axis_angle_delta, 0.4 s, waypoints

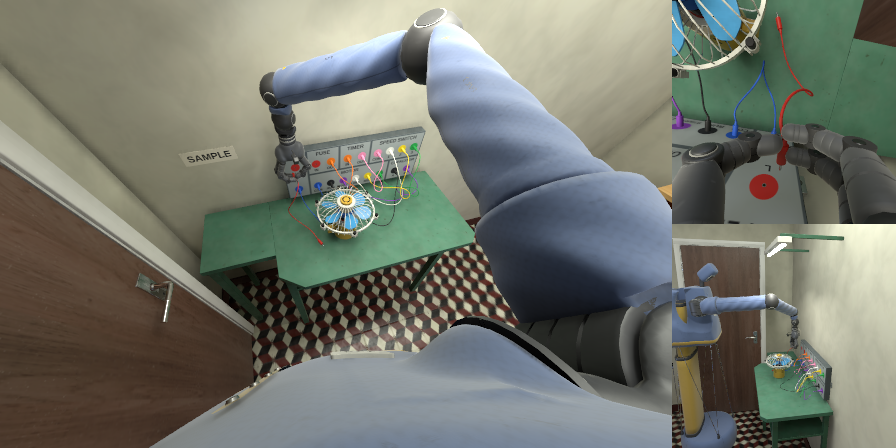R 882 -5 208, 0 1 -100, -18 98 1, 0, tips 0 -13 159, 15 6 160, -15 13 161. Base. Head -12 53. Camera 132 -21 852, 59 -13 -80, -22 -98 0

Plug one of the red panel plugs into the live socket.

position: 1.5 -1.5 0.2; rotation: -0.25 -0.15 -0.96 2.1; gripper: 0.1; thumb: 0.0 0.9 -0.5; index: 0.0 -0.6 -0.3; middle: 0.0 -1.0 -0.5
base: 0.0 0.0 0.0
head: 0.5 -0.2
